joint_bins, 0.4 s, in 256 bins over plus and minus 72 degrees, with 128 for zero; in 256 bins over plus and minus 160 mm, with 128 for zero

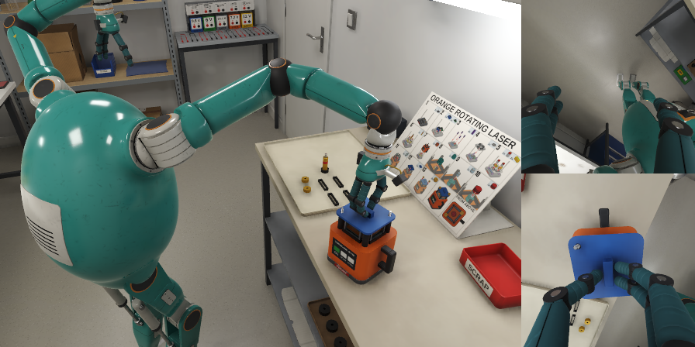R joints 108 40 107 90 72 85 -87, 247 -647 183, -5 1 -100, -94 32 5, 16, tips 0 -17 145, 12 17 146, -12 16 146. L joints 129 94 -79 114 -51 111 -36, 300 300 391, 0 0 -100, 0 -100 0, 126, tips 0 75 145, 12 -74 147, -12 -74 147. Torso joints 483. Base. Camera -486 -869 772, 67 49 -55, 57 -82 -3

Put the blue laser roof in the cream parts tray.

128 128 128 128 128 128 128 0 128 142 123 128 119 126 128 118 125 128 128 128 128 128 128 128 255 128 128 128 128 128 128 128 128 128 128 128 128 128
